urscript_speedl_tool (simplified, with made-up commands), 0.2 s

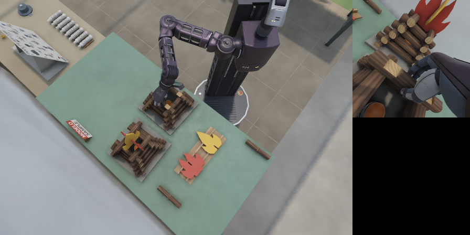R -77 1065 440, 1 100 0, -65 0 -76, 21, tips 13 23 104, 19 56 105, 4 56 105, -9 36 47, -19 35 43. Base. Camera 1225, 0 95 31, 100 0 0

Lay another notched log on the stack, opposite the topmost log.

speedl(in_tool([0.001, 0.003, 0.020, -0.03, -0.03, 0.00]), a=5)
rq_move(237)
set_thumb([0.000, 0.000, 0.000])
set_index([0.000, 0.000, 0.000])
set_middle([0.000, 0.000, 0.000])
set_ring([0.000, 0.000, 0.000])
set_little([0.000, 0.000, 0.000])
set_base([0.000, 0.000, 0.00])
